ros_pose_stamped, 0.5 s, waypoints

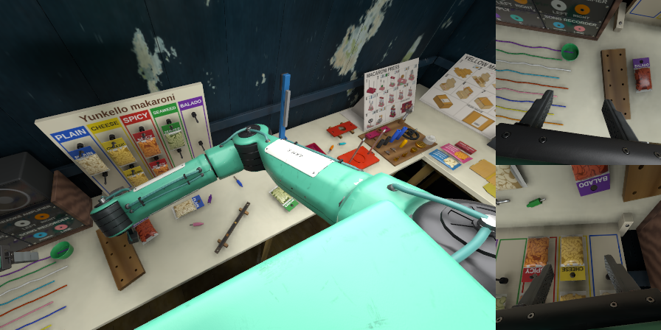R 608 172 165, 75 2 -66, -11 99 -10, 75. L 472 419 233, 34 0 -94, 0 -100 0, 73. Base. Camera 136 -18 748, 57 -28 -77, -43 -90 1
right_pose: {position: {x: 0.6080, y: 0.1723, z: 0.1647}, orientation: {x: -0.071, y: 0.909, z: -0.023, w: 0.410}}
right_gripper: {position: 0.0754}
left_pose: {position: {x: 0.4723, y: 0.4187, z: 0.2334}, orientation: {x: -0.985, y: 0.002, z: -0.173, w: 0.001}}
left_gripper: {position: 0.0727}
base: {forward: 0.0000, left: 0.0000, turn_left: 0.000}

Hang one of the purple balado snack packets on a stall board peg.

right_pose: {position: {x: 0.5782, y: 0.1850, z: 0.0986}, orientation: {x: -0.126, y: 0.982, z: -0.015, w: 0.138}}
left_pose: {position: {x: 0.4722, y: 0.4187, z: 0.2334}, orientation: {x: -0.985, y: 0.002, z: -0.173, w: 0.001}}
base: {forward: -0.0001, left: 0.0001, turn_left: 0.000}
